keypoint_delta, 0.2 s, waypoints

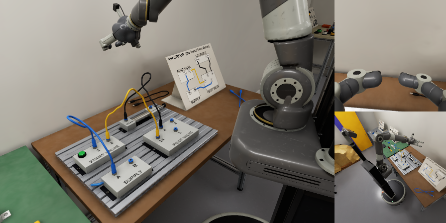R -234 224 949, -62 58 53, 65 0 76, 25, tips 0 -25 158, 30 125 157, 0 23 160, -30 123 159. Base. Camera 590, 0 50 87, 100 1 0

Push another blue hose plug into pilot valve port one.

R510496514497507484499507494t500499501i500500500m500500500r500503498 B500500500
